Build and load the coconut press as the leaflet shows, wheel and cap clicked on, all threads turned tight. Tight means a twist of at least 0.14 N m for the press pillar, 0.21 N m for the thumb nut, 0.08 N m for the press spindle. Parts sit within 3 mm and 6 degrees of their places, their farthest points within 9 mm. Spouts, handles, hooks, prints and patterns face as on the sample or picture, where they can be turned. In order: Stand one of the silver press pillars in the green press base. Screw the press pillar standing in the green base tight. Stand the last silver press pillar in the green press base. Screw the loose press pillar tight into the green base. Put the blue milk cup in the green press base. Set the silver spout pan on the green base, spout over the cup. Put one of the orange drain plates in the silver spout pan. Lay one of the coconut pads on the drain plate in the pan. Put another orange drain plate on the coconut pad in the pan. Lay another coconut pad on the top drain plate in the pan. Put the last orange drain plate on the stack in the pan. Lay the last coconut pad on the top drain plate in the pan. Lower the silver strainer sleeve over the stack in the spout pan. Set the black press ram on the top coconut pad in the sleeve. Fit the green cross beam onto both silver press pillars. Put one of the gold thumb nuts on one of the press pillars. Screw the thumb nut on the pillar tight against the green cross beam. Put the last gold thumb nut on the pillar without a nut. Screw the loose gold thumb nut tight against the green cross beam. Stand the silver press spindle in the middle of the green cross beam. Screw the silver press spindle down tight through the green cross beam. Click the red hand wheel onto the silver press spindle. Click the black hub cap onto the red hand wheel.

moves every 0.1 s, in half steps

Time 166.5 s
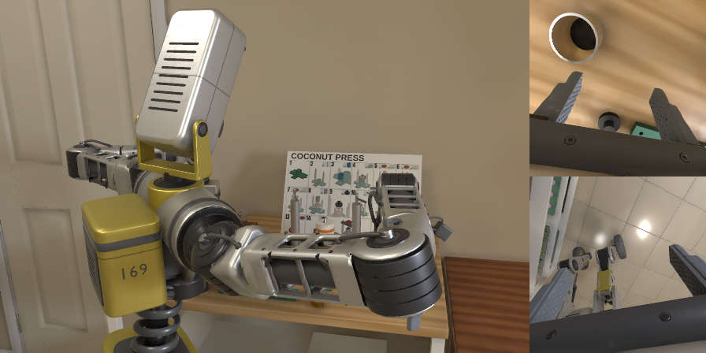C518 R552631459500600500538500407110e536575388 L447652613501600505599500489077e379595587

L420520552490502502500e470500465
L444526537
L475532517
L494528504
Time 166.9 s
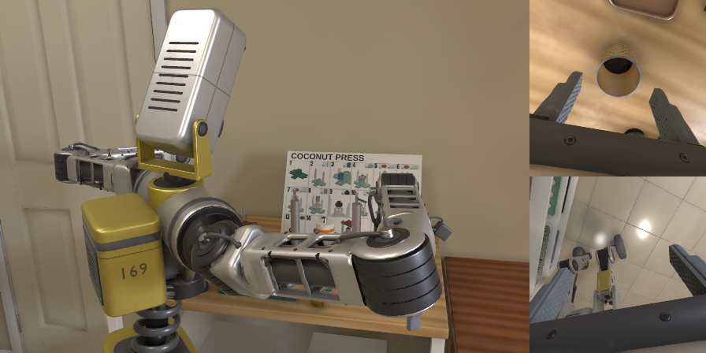C518 R552631459500600500538500407110e536575388 L435657621500600500599500488077e375595582

L503514499
L503502499500500500500
hold
L500500500
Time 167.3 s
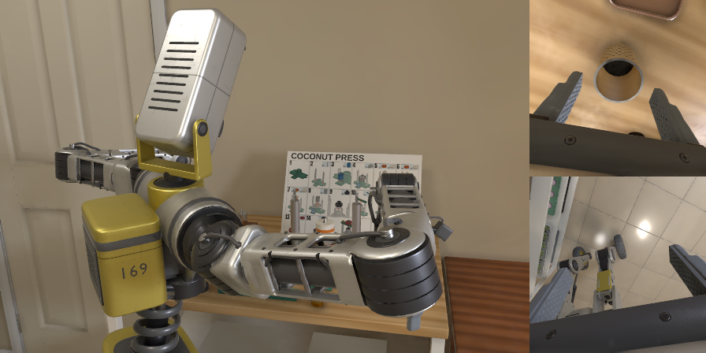C518 R552631459500600500538500407110e536575388 L435659621500600500599500488077e375595582

L500506500
L500516500
L500528500
L502538501
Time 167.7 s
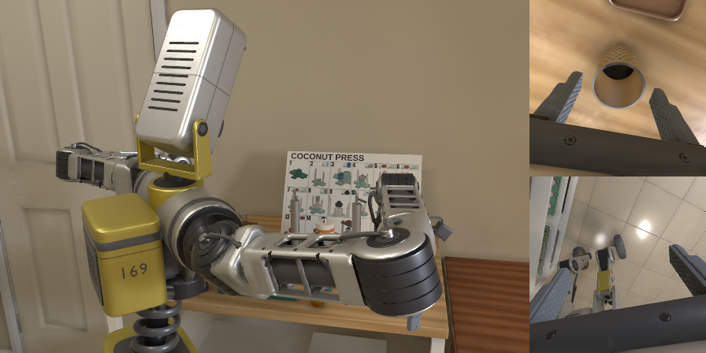C518 R552631459500600500538500407110e536575388 L435664621500600500599500488077e375595583

L500538500
L500530500e505506504
L500518500
hold
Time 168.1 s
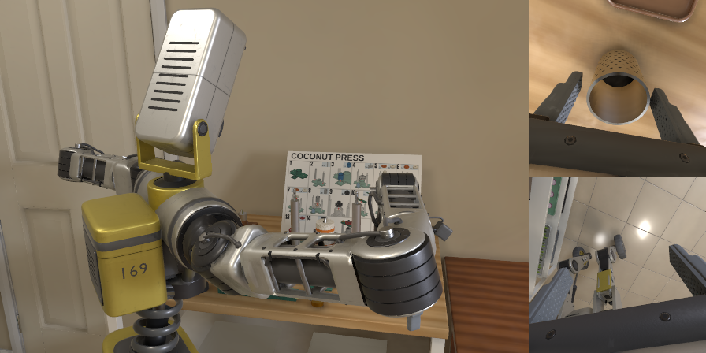C518 R552631459500600500538500407110e536575388 L435669621500600500599500488077e376595584

hold
L500500500500500500478
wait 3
L500500500500500500492
hold
hold
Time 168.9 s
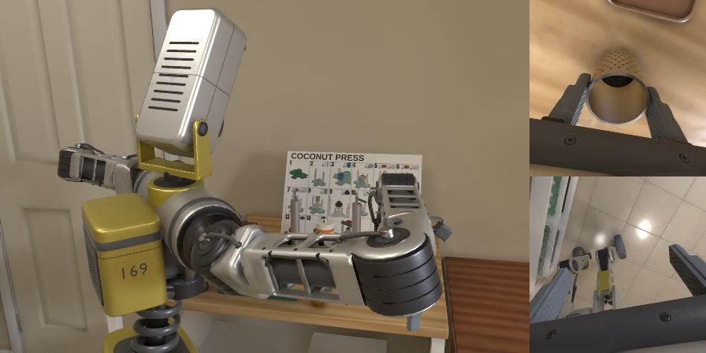C518 R552631459500600500538500407110e536575388 L435669621500600500599500488060e376595584

L500482500500500500504
L506464496
L529456480
L556456463
